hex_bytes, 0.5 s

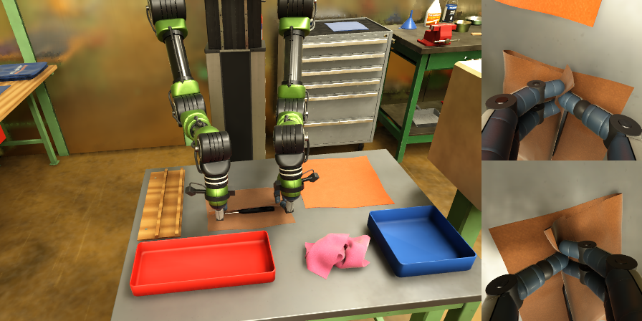R -84 678 794, -1 90 43, -2 -43 90, 0, tips 0 -2 141, 12 6 145, -12 6 145. L 98 678 819, -10 90 42, 21 43 -88, 0, tips 0 5 142, 12 -6 144, -12 -6 145. Base. Camera 1560, -2 54 84, 100 4 0

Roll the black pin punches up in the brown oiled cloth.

7FC7A082A73E7F67F7FFF8008008008008008008008008007FB85F8278BE7ED802FFF800800800800800800800800800800800800
